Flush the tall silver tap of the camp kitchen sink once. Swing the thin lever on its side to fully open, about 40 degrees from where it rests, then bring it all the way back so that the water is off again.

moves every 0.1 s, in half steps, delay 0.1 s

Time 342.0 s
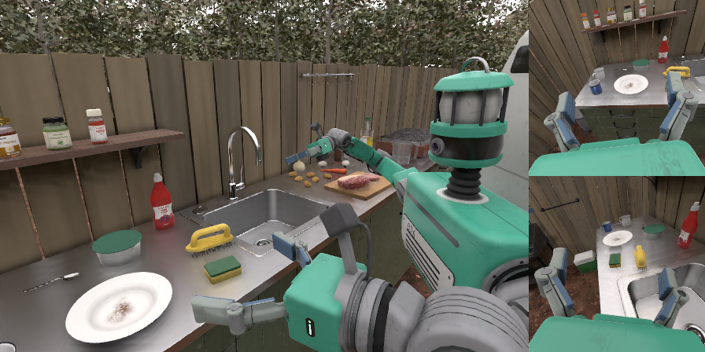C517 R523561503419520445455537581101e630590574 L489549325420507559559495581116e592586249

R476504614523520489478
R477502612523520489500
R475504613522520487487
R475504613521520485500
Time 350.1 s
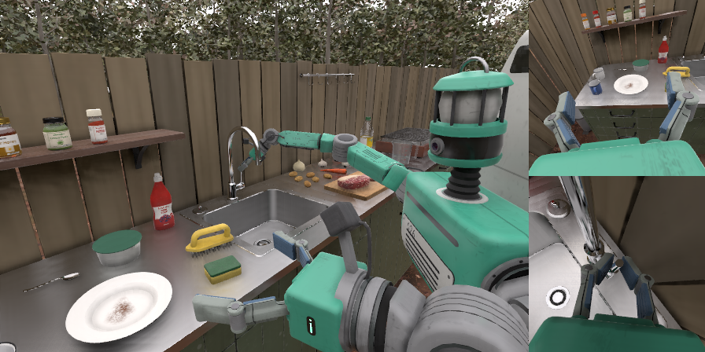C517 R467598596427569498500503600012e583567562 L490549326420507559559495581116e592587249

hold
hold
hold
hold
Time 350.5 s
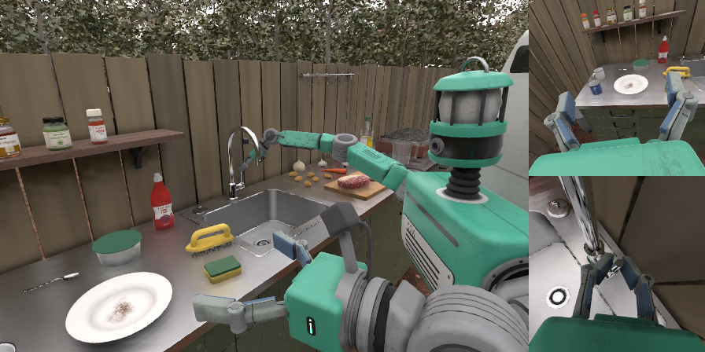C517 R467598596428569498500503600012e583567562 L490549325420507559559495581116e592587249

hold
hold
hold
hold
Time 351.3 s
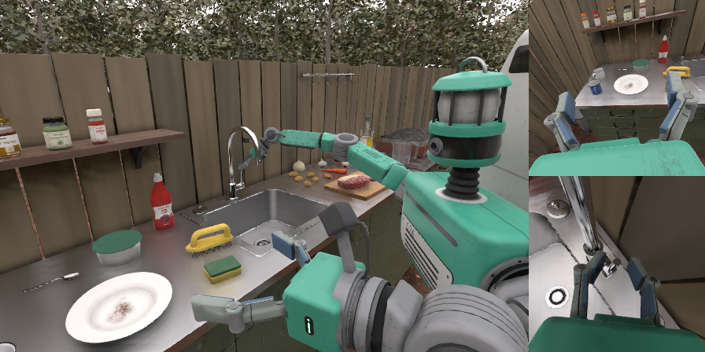C517 R470594597427568499500502600046e587566563 L489549326420507559559495581116e592587249

R579426501499500502540
R584422500500500500540
R582424500500500500540
R572432500500500500531
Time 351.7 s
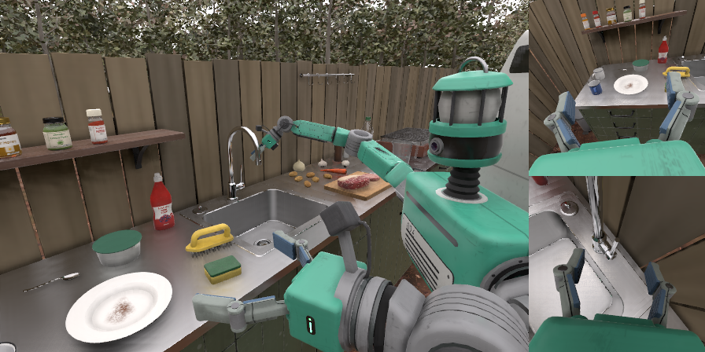C517 R486579597426568499500502600086e603564568 L490549326420507559559495581116e592587249

R557444500
R533466499
R513486499
hold
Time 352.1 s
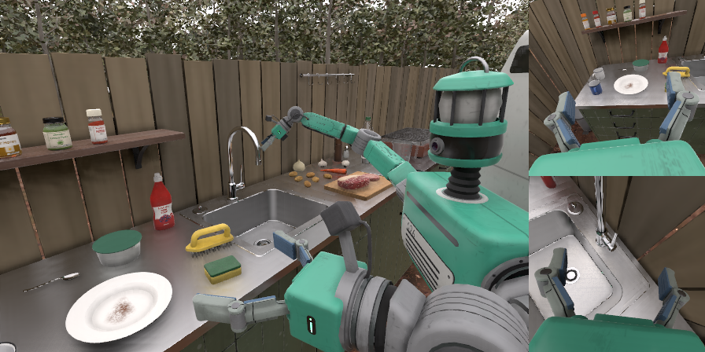C517 R494572597426568499500502600116e608564569 L490549326420507559559495581116e592587249

hold
hold
hold
hold
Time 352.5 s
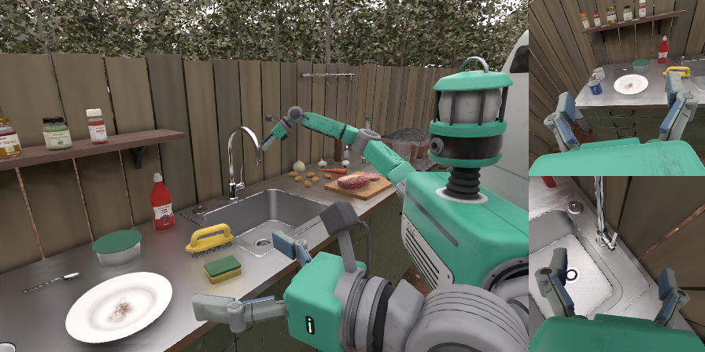C517 R494572597427568499500502600116e608564569 L489549326420507559559495581116e592587249

hold
hold
hold
hold
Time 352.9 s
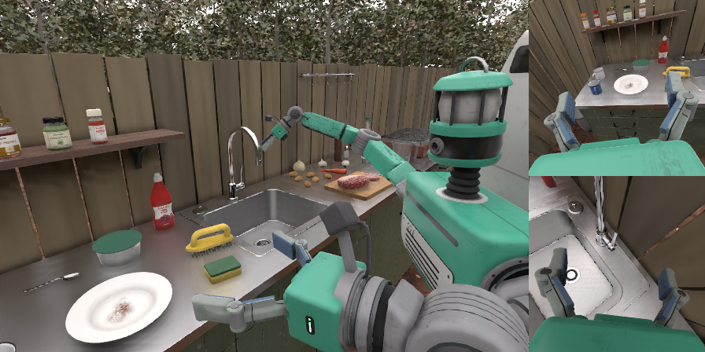C517 R494572597427568499500502600116e608564569 L489549326420507559559495581116e592587249

hold
hold
hold
hold
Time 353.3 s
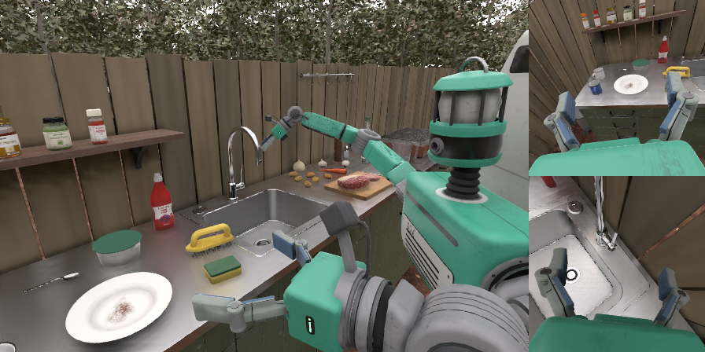C517 R494572597427568499500502600116e608564569 L489549326420507559559495581116e592587249

hold
hold
hold
hold
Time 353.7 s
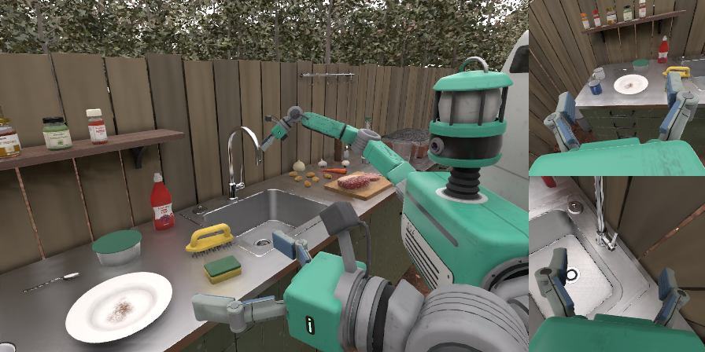C517 R494572597427568499500502600116e608564569 L489549326420507559559495581116e592587249

done
